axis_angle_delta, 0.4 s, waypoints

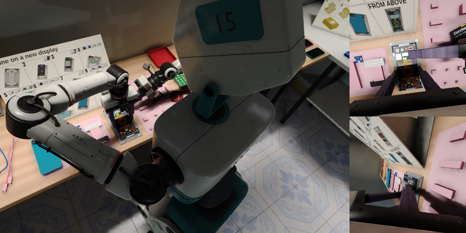R 438 40 854, 18 84 -52, -10 -51 -85, 0. L 388 77 854, 0 0 -100, -21 -98 0, 68. Base. Camera -91 364 1665, 35 -47 -81, -69 -71 12

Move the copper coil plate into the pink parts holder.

right position: 0.0 0.0 -1.6; rotation: -0.88 0.47 -0.04 1.9
left position: 0.6 2.3 1.4; rotation: -0.34 0.93 0.09 0.2; gripper: 5.7
base: 0.0 0.0 0.0
